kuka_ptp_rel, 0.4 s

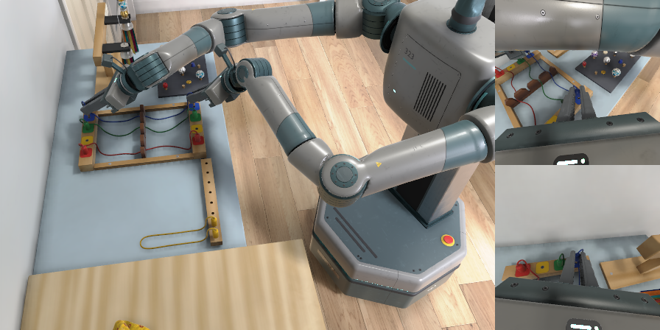R joints 77 39 -65 73 -154 82 67, 881 -476 830, 61 -50 -61, -63 -77 0, 12. L joints 78 -10 -74 84 -128 63 31, 606 -367 829, 36 -67 -65, -88 -47 0, 13. Torso joints 478. Base. Camera 981 554 1723, -33 -54 -77, -86 51 1

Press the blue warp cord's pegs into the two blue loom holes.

R: PTP_REL {A1 -1.29, A2 -0.02, A3 -0.23, A4 -0.18, A5 -0.67, A6 -1.05, A7 0.89}
R: GRIP(0.3)
L: PTP_REL {A1 -1.37, A2 0.12, A3 -0.85, A4 -0.30, A5 -1.08, A6 -1.04, A7 -0.14}
L: GRIP(0.0)
